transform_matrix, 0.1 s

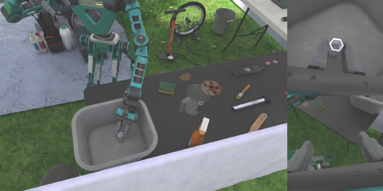R 316 -58 425, 24 74 -63, 96 -30 1, 94. L 745 367 64, 71 -13 -69, -19 -98 -1, 31. Camera 1148 562 944, -60 -13 -79, -23 97 2
right matrix: 0.180 0.955 0.235 0.316 0.599 -0.296 0.744 -0.058 0.780 0.007 -0.625 0.425; gripper: 0.094
left matrix: 0.680 -0.190 0.708 0.745 -0.137 -0.982 -0.132 0.367 0.721 -0.008 -0.693 0.064; gripper: 0.031

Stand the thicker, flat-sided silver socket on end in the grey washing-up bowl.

right matrix: 0.180 0.955 0.235 0.316 0.599 -0.296 0.744 -0.057 0.780 0.007 -0.625 0.424
left matrix: 0.680 -0.190 0.708 0.745 -0.137 -0.982 -0.132 0.367 0.720 -0.007 -0.694 0.063; gripper: 0.049
